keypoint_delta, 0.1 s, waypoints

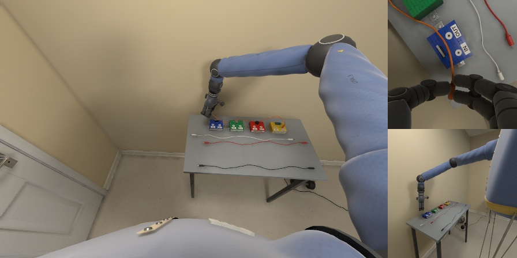R 103 788 732, -6 100 6, -61 1 -79, 2, tips 0 -14 159, 15 10 160, -15 12 161. Base. Camera 898, 0 80 60, 100 0 0

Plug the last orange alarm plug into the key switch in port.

R518469487519500470511500505t500511493i500492495m500490494 B500500500
